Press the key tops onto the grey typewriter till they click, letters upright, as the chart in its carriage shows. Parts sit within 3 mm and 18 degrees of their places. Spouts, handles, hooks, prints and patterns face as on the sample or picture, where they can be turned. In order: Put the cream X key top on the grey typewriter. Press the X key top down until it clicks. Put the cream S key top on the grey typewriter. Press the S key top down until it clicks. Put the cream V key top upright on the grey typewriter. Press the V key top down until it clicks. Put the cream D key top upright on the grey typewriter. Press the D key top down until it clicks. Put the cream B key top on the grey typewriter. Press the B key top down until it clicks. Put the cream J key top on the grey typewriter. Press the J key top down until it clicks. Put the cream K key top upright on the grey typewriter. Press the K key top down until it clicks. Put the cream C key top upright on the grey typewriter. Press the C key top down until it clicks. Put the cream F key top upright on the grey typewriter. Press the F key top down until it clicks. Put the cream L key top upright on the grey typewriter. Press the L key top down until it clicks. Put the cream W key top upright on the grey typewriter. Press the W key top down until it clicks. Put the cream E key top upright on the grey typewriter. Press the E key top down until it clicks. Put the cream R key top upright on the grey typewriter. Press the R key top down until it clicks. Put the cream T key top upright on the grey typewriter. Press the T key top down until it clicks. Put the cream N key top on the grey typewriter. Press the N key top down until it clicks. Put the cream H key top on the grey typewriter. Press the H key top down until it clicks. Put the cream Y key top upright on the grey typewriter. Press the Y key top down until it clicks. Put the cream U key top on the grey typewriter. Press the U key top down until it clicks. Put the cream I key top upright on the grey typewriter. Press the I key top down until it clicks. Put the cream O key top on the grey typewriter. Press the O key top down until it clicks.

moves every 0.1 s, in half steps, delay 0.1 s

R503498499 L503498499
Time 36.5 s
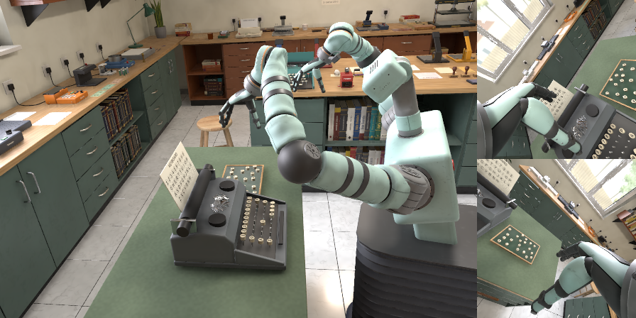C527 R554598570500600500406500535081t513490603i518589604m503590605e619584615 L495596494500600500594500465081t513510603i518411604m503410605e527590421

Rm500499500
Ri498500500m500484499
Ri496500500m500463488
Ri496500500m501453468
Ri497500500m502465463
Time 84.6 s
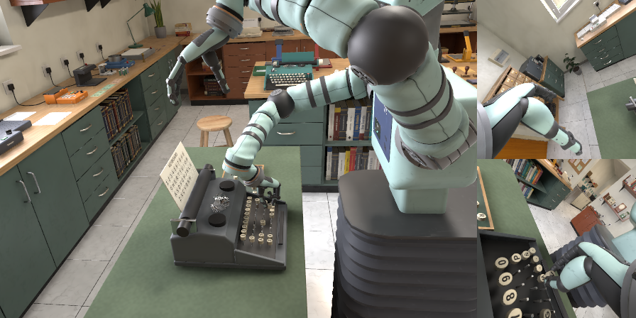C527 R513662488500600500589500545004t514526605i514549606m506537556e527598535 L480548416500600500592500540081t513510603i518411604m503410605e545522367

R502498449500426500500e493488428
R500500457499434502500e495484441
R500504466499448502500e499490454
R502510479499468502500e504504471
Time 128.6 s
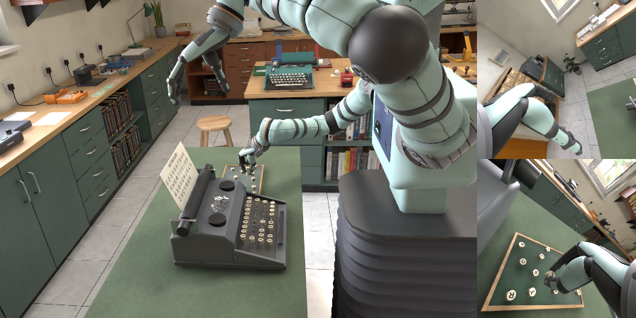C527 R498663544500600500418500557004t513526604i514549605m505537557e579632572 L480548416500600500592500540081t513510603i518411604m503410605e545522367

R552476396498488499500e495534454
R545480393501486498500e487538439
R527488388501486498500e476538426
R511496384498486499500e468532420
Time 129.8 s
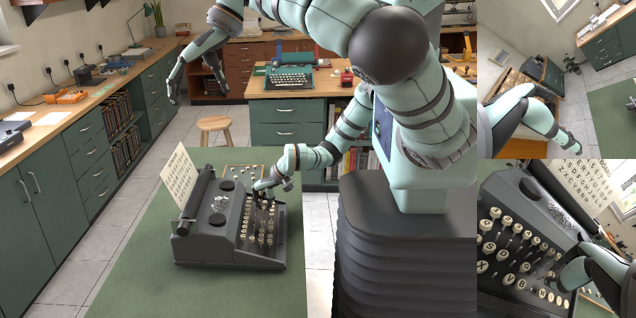C527 R508663487500600501407500537004t513526604i514549605m505537557e568645538 L480548416500600500592500540081t513510603i518411604m503410605e545522367

hold
hold
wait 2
R501498503
hold
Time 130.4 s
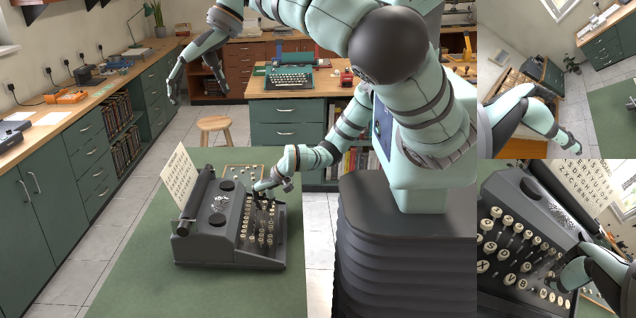C527 R508663488500600500407500537004t513526604i514549605m505537557e568645538 L480548416500600500592500540081t513510603i518411604m503410605e545522367

hold
hold
R501500503500504500500
R501504503500510500500
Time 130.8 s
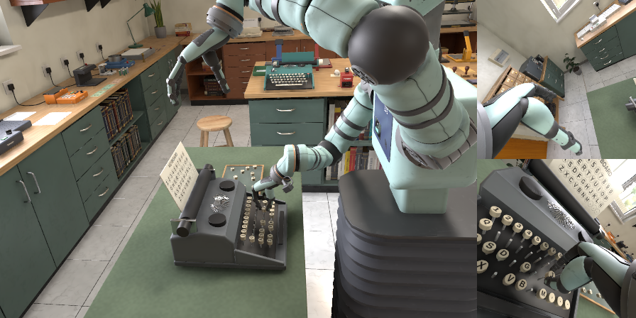C527 R508663488500600500408500538004t513526604i514549605m505537557e568646538 L480548416500600500592500540081t513510603i518411604m503410605e545522367

R501506503500510500500
R500508500500508500500t502507499i500495499m500500499
R500510500500506500500
R502510501
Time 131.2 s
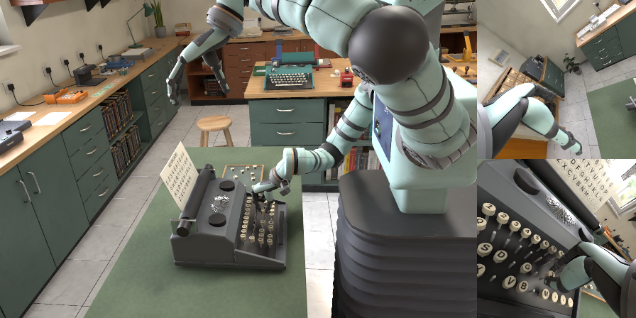C527 R507666488500600500410500544004t514527604i513549606m505537556e569646536 L480548416500600500592500540081t513510603i518411604m503410605e545522367

hold
hold
hold
Rt500503499i500497499
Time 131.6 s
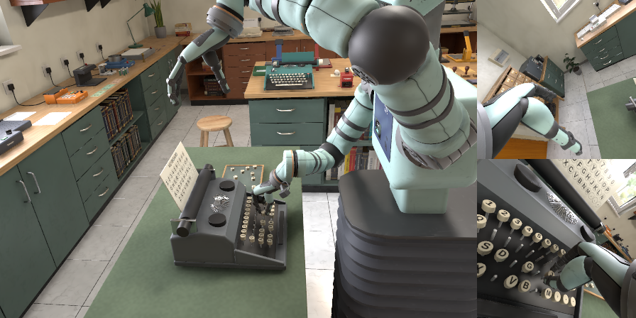C527 R507667488500600500410500544004t514526605i513549606m506537556e569646536 L480548416500600500592500540081t513510603i518411604m503410605e545522367

Rt499500500i500501500
Rt500499500
Rt500499500i500502500
Rt500498500i499502500
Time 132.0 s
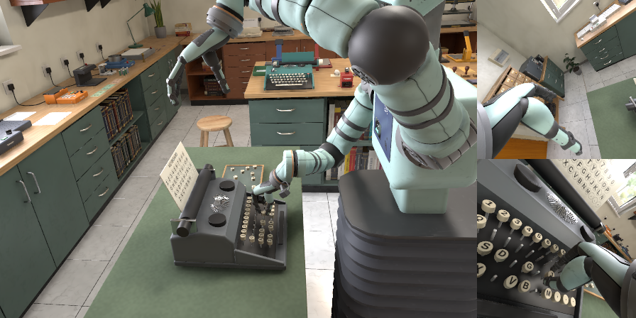C527 R507667488500600500410500544007t514525605i513550606m506537556e569646536 L480548416500600500592500540081t513510603i518411604m503410605e545522367

Rt500497500i499503500
Rt500496500i500506500m500500502
R502498501t500498500m500501503
Rt499501500i500503500m500501503
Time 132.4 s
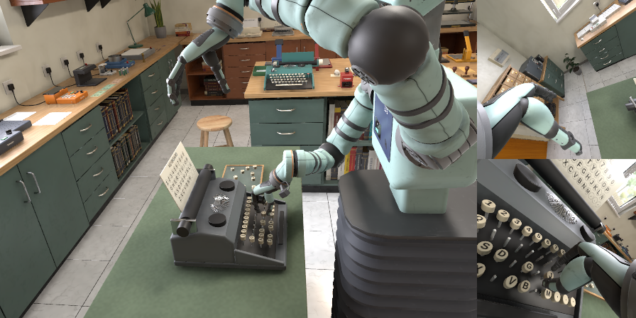C527 R507667488500600500410500544013t514521605i513556606m506537557e569646536 L480548416500600500592500540081t513510603i518411604m503410605e545522367

Rm500501503
R502490501i500500499
R504480502e496498498
R512478499500500504500m500500501e501502498
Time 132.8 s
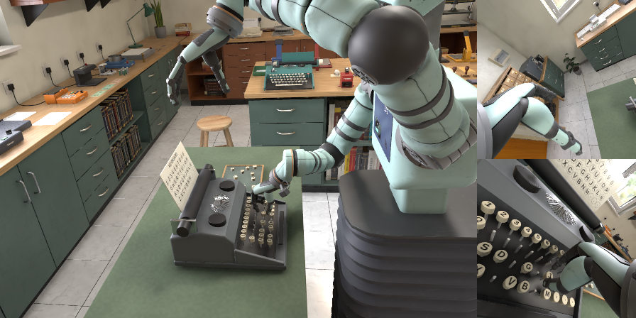C527 R507665488500600500410500544012t513523605i513556605m506538560e569646536 L480548416500600500592500540081t513510603i518411604m503410605e545522367

R524484497503500508500
R529490497504500509500
R522494496503500506500m500499501
R514498499503500504500
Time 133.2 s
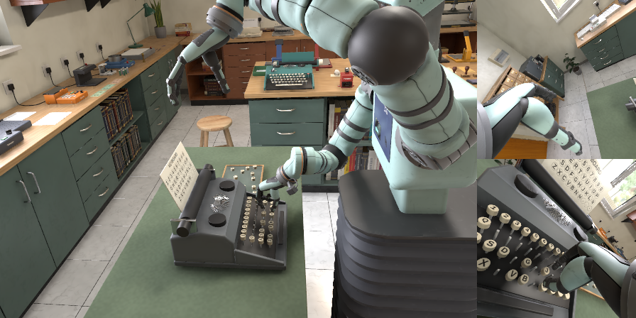C527 R512663487494600502411494544012t513523605i513556605m506537561e572648535 L480548416500600500592500540081t513510603i518411604m503410605e545522367

hold
Rm500500501
hold
hold
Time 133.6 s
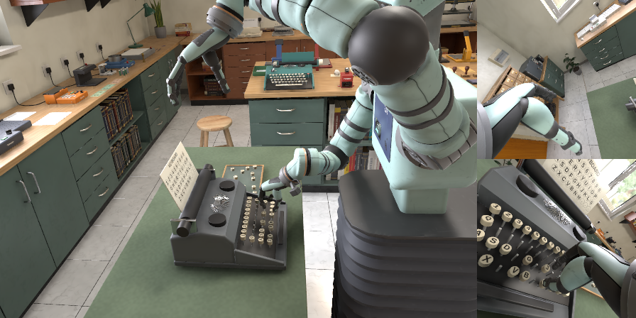C527 R512663487494600503411493544011t513523605i513556605m506537562e573648535 L480548416500600500592500540081t513510603i518411604m503410605e545522367

hold
R500504496
R498512490
R499516493
R500518500
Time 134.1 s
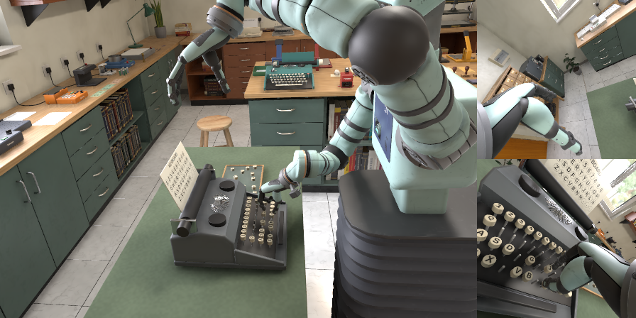C527 R512665486494600503411493544011t513523605i513556605m506537562e572648535 L480548416500600500592500540081t513510603i518411604m503410605e545522367

R502518501
R504520502i500500501
hold
Ri500499501
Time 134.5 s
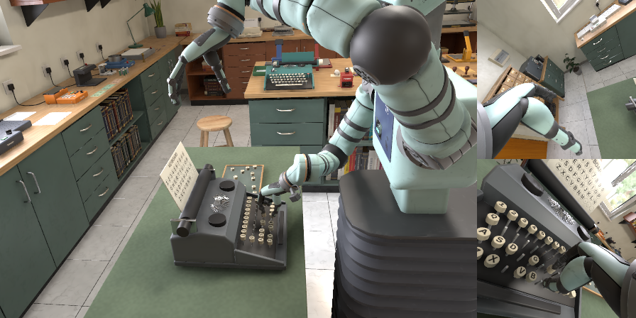C527 R512666486492600504411491544012t513523605i513557605m506537562e571648536 L481548416500600500592500540081t513510603i518411604m503410605e545522367

hold
hold
R503502504i500499501e498498504
R503484511
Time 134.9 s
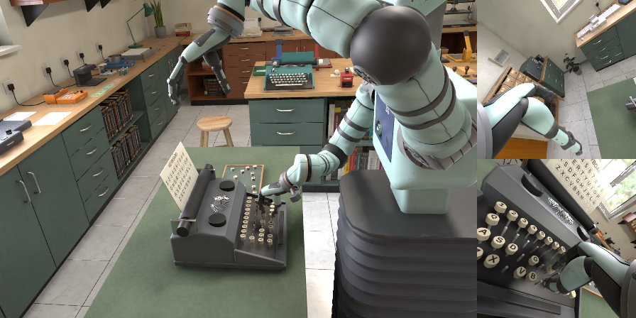C527 R512666486492600504411491544011t513523605i513557605m506537562e571648536 L480548416500600500592500540081t513510603i518411604m503410605e545522367

R503472542497502496500i500498501
R506468575499504497500i500499500
R509478599499506497500e525490569
R508488613498508499500i500500499e527478591
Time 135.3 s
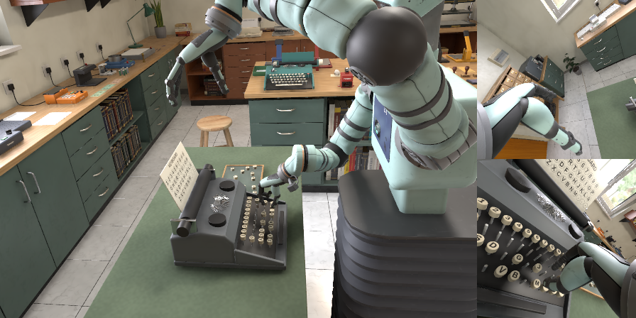C527 R512661497495600503411494546011t513523605i513555606m506537562e576647545 L480548416500600500592500540081t513510603i518411604m503410605e545522367

R504494617498508499500e530468597
R499498617499508497500i500501500e530460597
R488504613499508497500e524450592
R476510610501506498500e519446580
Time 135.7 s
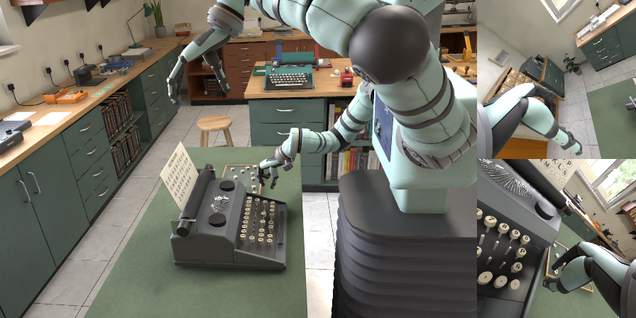C527 R512661523496600501414496551011t513523605i513556605m506537562e582638566 L480548416500600500592500540081t513510603i518411604m503410605e545522367

R466514607501506498500e512446567
R459518603499508497500e508450554
R457518604498508499500
R457518604500506500500
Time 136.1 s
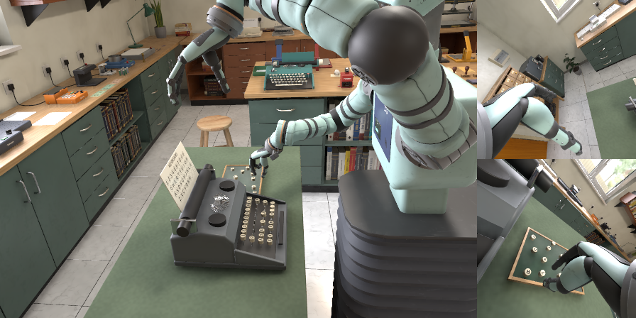C527 R504665546498600501417498556011t513523605i513556606m506537562e584627579 L480548416500600500592500540081t513510603i518411604m503410605e545522367

R458520602501506498500
R460518597501508498500
R465516583500506500500
R474516567500504500500
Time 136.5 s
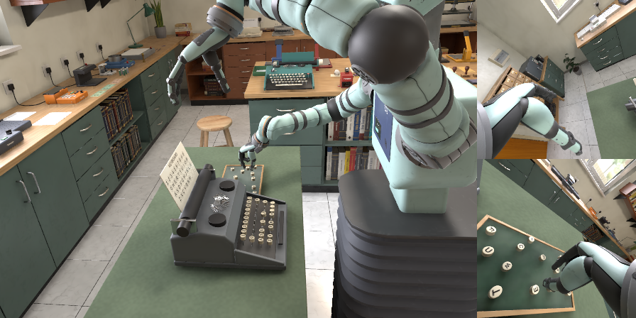C527 R494670569500600500420500560011t513523605i513556606m506537562e583621583 L480548416500600500592500540081t513510603i518411604m503410605e545522367

R484518544500504500500
R492518520
R499510506
R502502501
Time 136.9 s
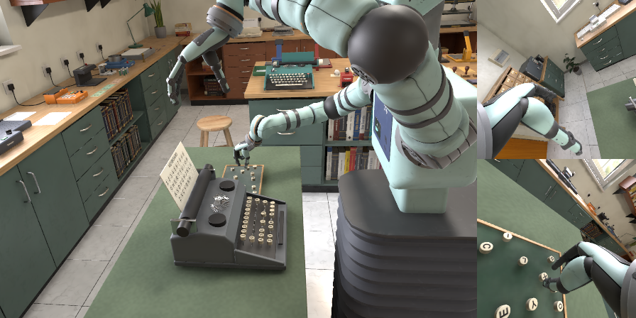C527 R491674577500600500421500561011t513523605i513556606m506537562e582621583 L480548416500600500592500540081t513510603i518411604m503410605e545522367

hold
R502498496
hold
hold
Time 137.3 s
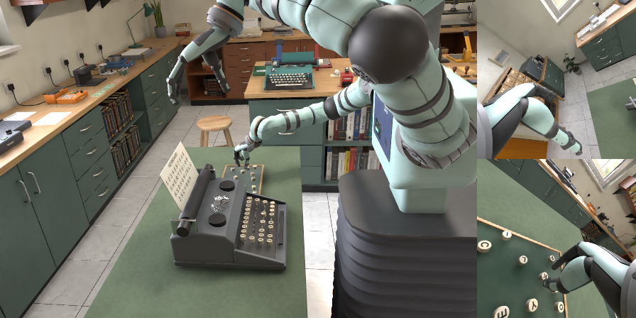C527 R491674577500600500421500561011t513523605i513556606m506537562e582621582 L480548416500600500592500540081t513510603i518411604m503410605e545522367

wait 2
R501496498
R502496496
hold
R501496498
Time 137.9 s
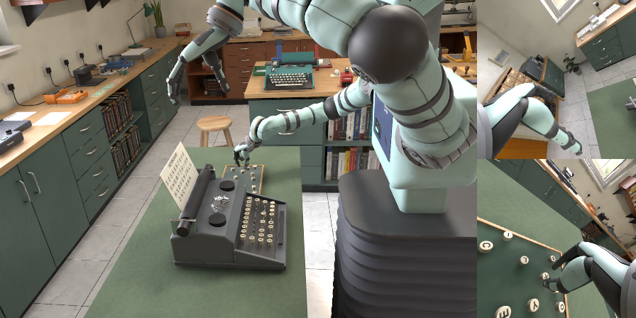C527 R491674577500600500421500561011t513523605i513556606m506537562e582622582 L480548416500600500592500540081t513510603i518411604m503410605e545522367

hold
hold
R503508499
R503520499
R501520498
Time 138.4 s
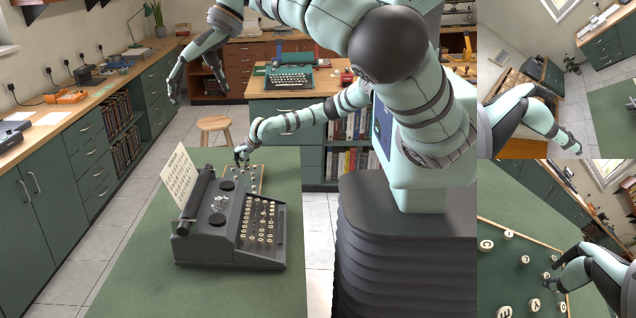C527 R491677577500600500421500561011t513523605i513556606m506537562e581623582 L480548416500600500592500540081t513510603i518411604m503410605e545522367

R500514500
R503506499
R503500499
hold
